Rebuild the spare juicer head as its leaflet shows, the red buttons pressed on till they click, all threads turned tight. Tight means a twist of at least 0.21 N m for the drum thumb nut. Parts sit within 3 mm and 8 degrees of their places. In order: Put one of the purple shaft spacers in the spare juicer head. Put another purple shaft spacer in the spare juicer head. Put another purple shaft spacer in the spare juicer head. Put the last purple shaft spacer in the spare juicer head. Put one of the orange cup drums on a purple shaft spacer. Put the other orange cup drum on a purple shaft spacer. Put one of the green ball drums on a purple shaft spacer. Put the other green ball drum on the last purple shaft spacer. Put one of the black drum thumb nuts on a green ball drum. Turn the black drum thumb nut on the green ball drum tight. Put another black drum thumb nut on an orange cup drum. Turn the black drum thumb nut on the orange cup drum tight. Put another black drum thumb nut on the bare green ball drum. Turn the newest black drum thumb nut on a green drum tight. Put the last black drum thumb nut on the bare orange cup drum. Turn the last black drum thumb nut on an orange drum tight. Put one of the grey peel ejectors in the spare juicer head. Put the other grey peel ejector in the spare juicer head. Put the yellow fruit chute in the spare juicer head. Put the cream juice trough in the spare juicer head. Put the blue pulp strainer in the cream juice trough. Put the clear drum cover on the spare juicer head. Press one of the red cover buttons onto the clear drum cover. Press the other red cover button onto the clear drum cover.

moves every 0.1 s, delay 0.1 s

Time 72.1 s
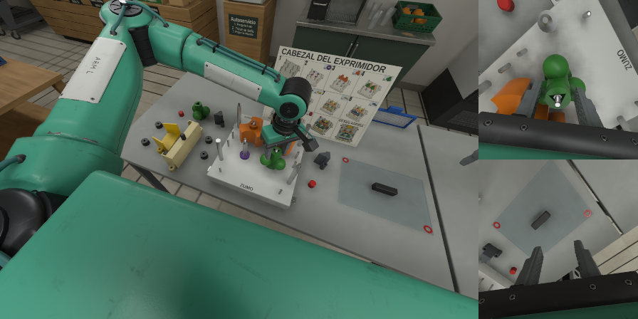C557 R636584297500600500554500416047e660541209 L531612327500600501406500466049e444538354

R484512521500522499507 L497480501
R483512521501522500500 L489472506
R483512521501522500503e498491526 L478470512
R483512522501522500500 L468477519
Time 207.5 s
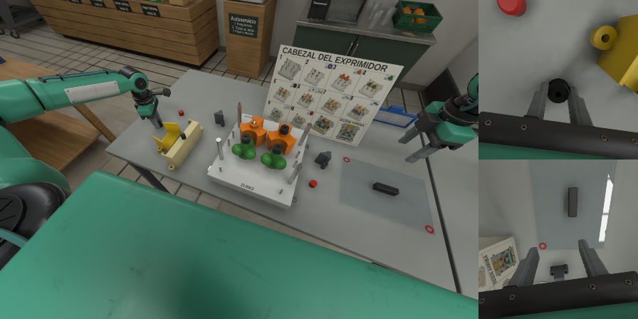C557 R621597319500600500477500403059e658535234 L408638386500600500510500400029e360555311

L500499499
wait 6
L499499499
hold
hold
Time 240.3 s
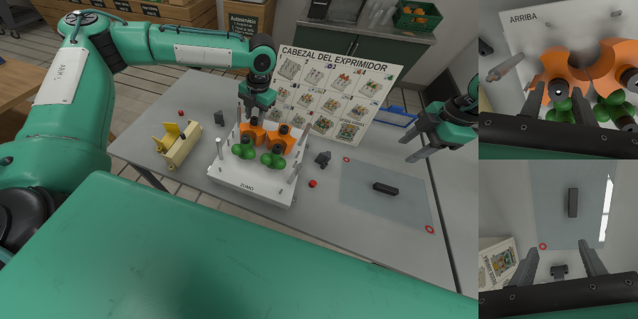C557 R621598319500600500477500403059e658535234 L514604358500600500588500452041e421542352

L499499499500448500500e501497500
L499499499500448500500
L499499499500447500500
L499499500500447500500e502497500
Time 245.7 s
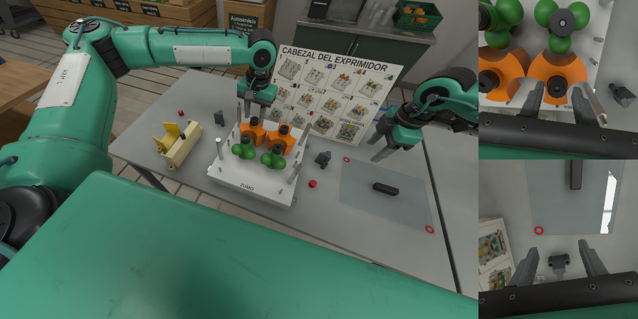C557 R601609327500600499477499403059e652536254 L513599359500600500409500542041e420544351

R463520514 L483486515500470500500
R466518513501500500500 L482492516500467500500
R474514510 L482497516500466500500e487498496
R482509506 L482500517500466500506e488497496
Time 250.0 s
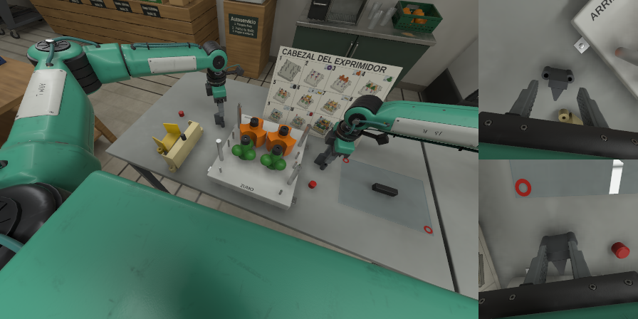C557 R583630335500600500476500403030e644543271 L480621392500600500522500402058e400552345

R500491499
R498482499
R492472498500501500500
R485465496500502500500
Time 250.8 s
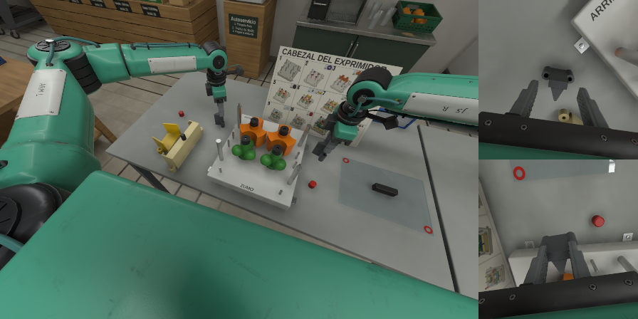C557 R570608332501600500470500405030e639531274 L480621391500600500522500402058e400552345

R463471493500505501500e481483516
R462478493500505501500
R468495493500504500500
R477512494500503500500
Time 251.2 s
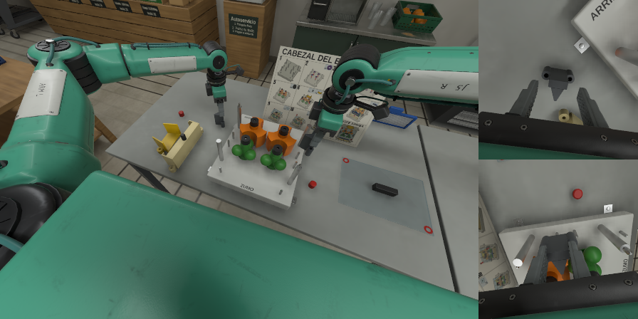C557 R555599329501600500464500407030e632525281 L480621392500600500522500402058e401552345

R488520496
R496518498
R500510499
hold
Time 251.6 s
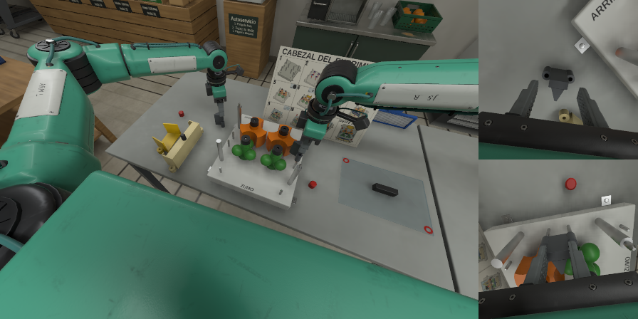C557 R551607329500600500462500407030e629528284 L480621391500600500521500402058e400552345

hold
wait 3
R501499499
R502499499
hold
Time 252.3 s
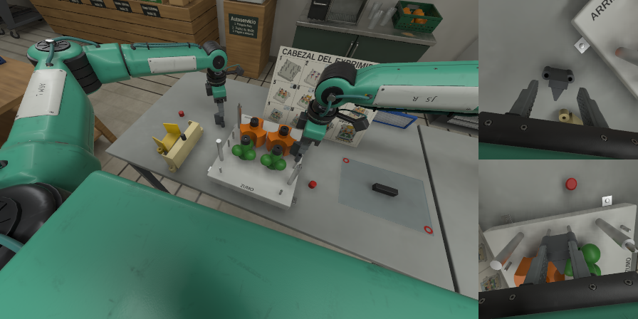C557 R552607329500600500463500407030e630528284 L480621391500600500522500402058e400552345

hold
hold
R500503497
R500507497
R500510498
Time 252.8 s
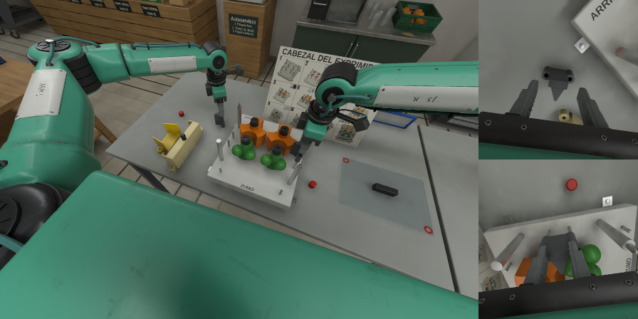C557 R552608328500600500463500407030e630529284 L480621391500600500522500402058e401552345

R500512498
R500517498
R500520499
R500517499e497508505
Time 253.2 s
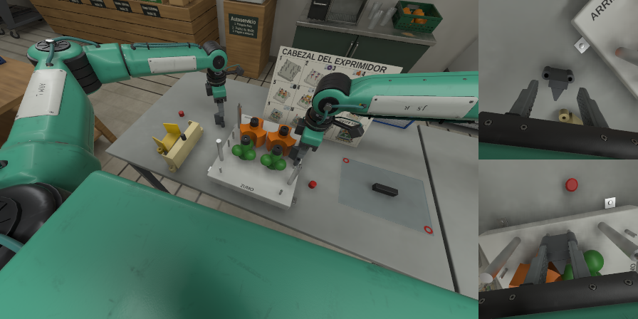C557 R552615328500600500463500407030e630533285 L480621391500600500522500402058e400552345

R501512499
R500505499
hold
hold
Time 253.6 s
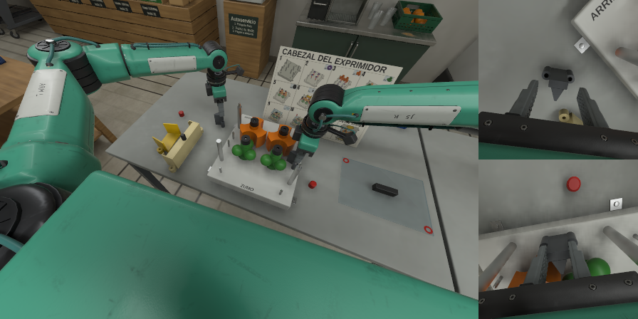C557 R552619328500600500463500407030e629534286 L480621391500600500521500402058e401552345

L501508499500499500500
L501517499
L501519499501499500500
L500515499
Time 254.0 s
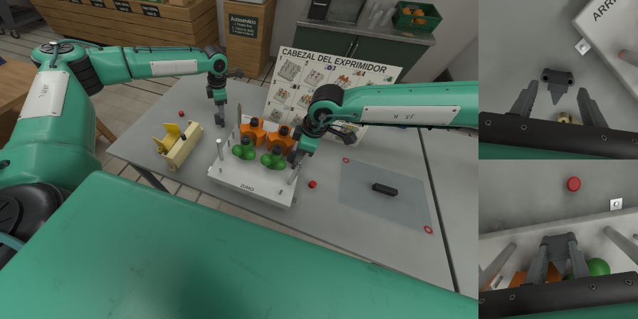C557 R552619328500600500462500407030e629534286 L481626392500600500522500403058e401555345

L500508499
hold
hold
L500499499500500500460
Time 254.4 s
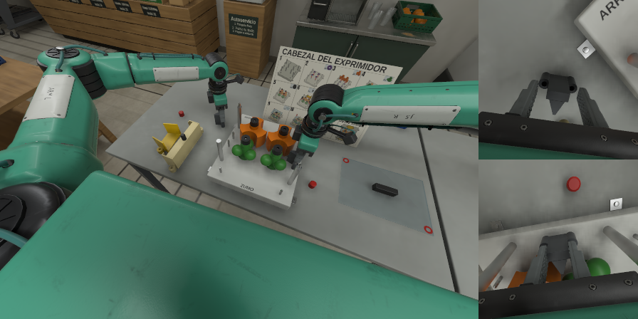C557 R552619328500600500462500407030e629534286 L481629392500600501523501403058e401556345

L500499499500500500460
L500499499500500500460
L500499499500500500490
L500499499500500500490
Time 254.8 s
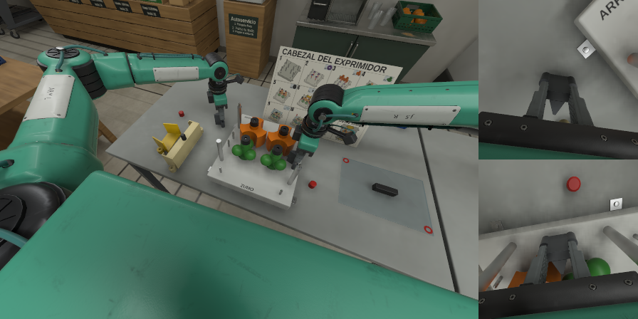C557 R552619328500600500462500407030e629534286 L481629392500600501523501403030e401556345

L500499499500500500490
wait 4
R500501498500500500514 L500490499500499500500
L501479498500497500500
Re500503501 L503467493500488500500e500485500
R501498499 L504460487500479500500
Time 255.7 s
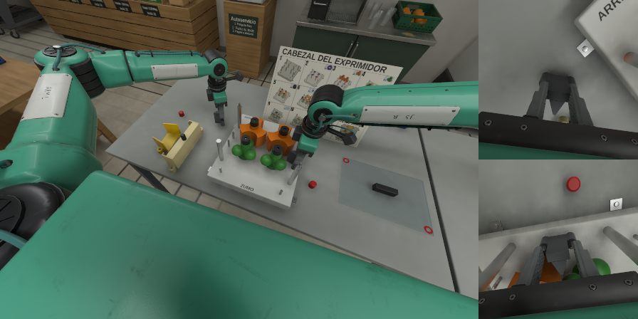C557 R552619328500600500462500407044e629534286 L481624391500600501527501404030e400552345

R501490499 L505462483500471500500
R502482498 L506469481499467500500
R513476493 L507474480499465500500e502487500
R527475488 L506478480500465500500
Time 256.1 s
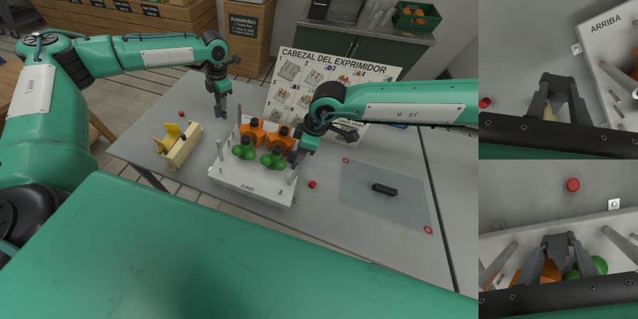C557 R552614328500600500463500407044e632532283 L483609384501600501566500425030e399546344

R538476483e528489464 L507480480500465501500
R542478480e530492459 L507482480499465500500
R543481480e529496457 L507484481500465500500
R544483481e526498456 L505486481500464500500
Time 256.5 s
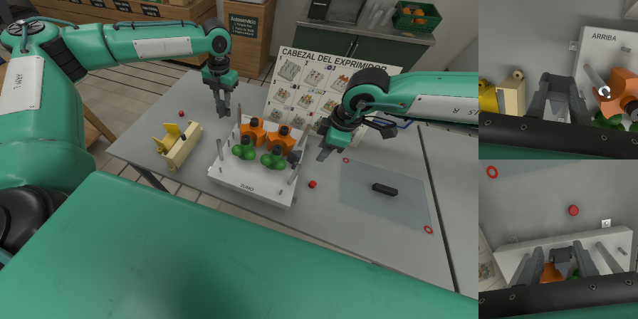C557 R569604321500600500463500407044e644528265 L486601376500600501595500469030e398542343

R544484481 L505488480500464500500
R544484480 L506488480500464500500
R544484480 L506490481500465500500
R544485480 L506492481500465500500e504493501
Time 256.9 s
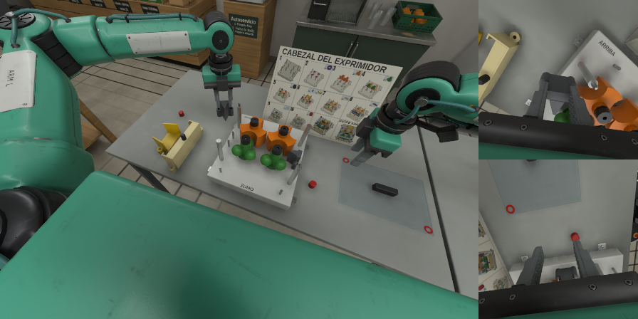C557 R588597313500600500463500407044e654529244 L488596368499600501597500523030e399539343

R544485480 L505494480500465499500e503492500
R544485480500500500500 L505495480500465499500e503493500
R544486480 L505499481500465500500e503496501
R545486480 L506503481500465500500e505497502
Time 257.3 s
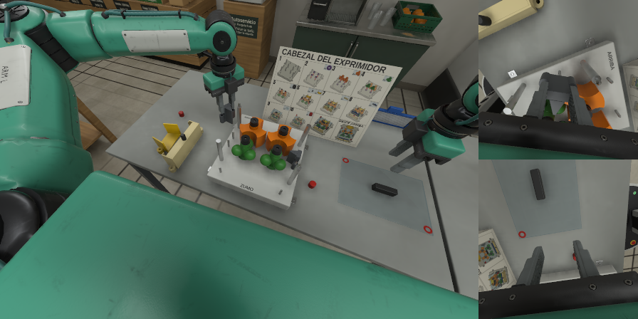C557 R608591305500600500463500407044e659534224 L491594360500600501573499569030e399536343

R545486481 L505514483500469500500
R544486481 L503524487499475500500
R542487482 L501526493499486499500
R538488483 L499521497
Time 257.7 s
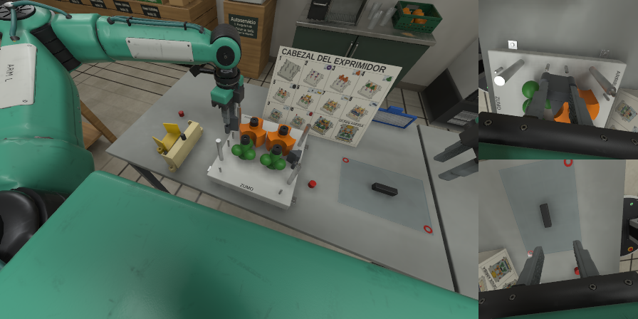C557 R627585297499600500463500407044e660541208 L493601354499600500539500592030e401539345

R530490486 L498512499
R520493490 L499504499
R510496495 L499500499501500500500
R502498498
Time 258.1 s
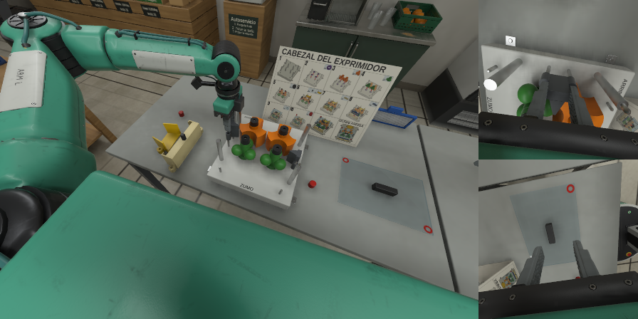C557 R639582292500600500463500407044e660544202 L493606354500600500537500593030e401541345

hold
hold
hold
hold
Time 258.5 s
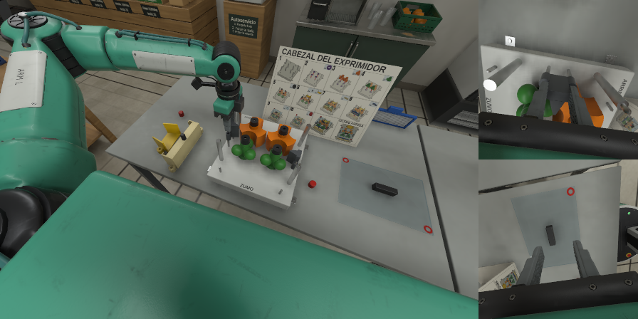C557 R639582292500600500463500407044e660544202 L493606354500600501537499593030e401541345

R498499500 L498499500
R497498500
hold
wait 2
L499503500
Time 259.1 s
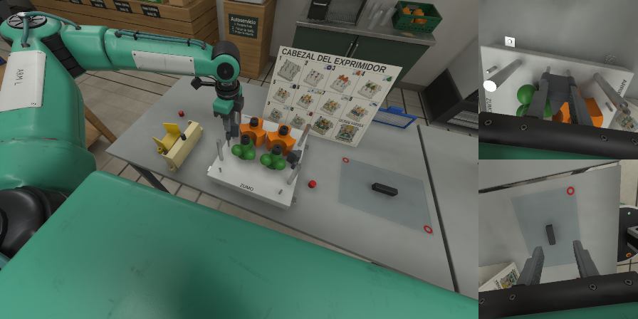C557 R639582292500600500463500407044e660544202 L492606354500600501537499593030e400541345

L498507500499499501500
L498510500
L499512500
L499516499
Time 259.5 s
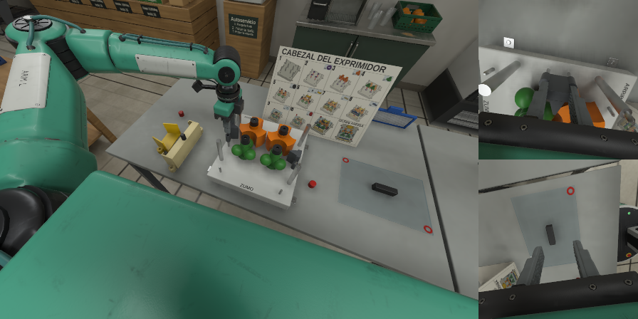C557 R639582292500600500463500407044e660544202 L492610354499600500536501593030e401543345

L499520499e502506502
L499518499
L499512499
L499506499
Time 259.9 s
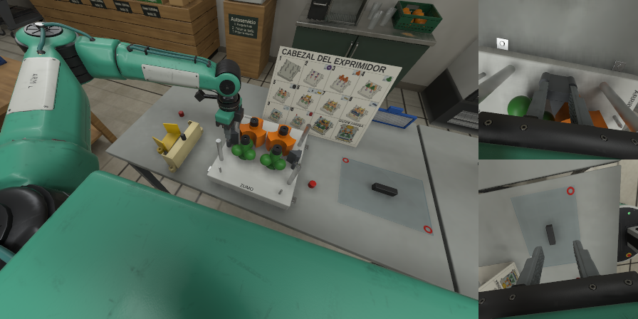C557 R639582292500600500463500407044e660544202 L492618354499600500536500593030e402545346

R499499499
hold
hold
L499501499500500500514
hold
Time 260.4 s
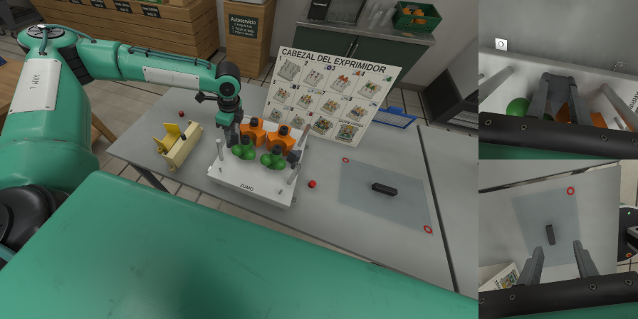C557 R639582292500600500463500407044e660544202 L492618354499600500536500593031e402546346

hold
hold
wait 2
L499494500
L499486500
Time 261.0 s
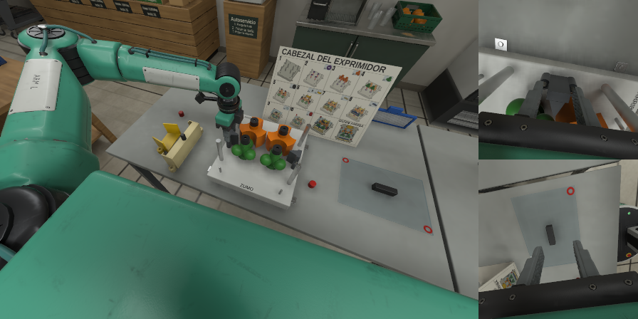C557 R639582292500600500463500407044e660544202 L492618354499600500536500593044e402546346

L495479501500506500500
L486476503500517500500
L479480506500525499500
L474488508500531499500
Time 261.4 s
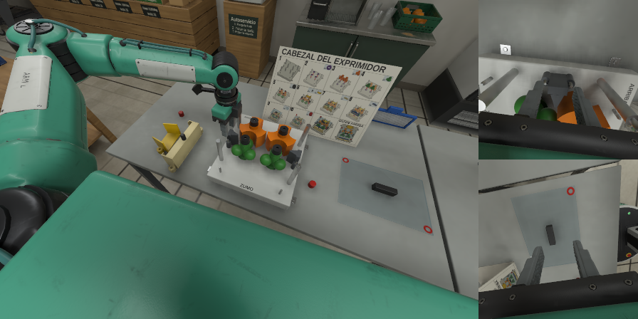C557 R639582292500600500463500407044e660544202 L489610355499600500552500586044e396543343

L472495508500533500500e477499487
L472498508500534500500
L473500508500534500500
L473502508500534500500
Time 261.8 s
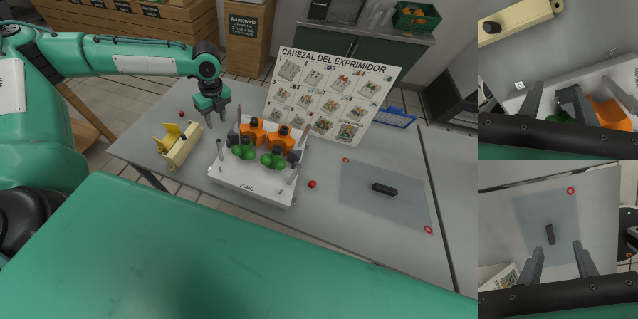C557 R639582292500600500463500407044e660544202 L477608359500600501586500551044e386543337

L472503508500534500497
L472504508500534500500
L472505508500534500496e485501487
L473505508500534500500e485502487
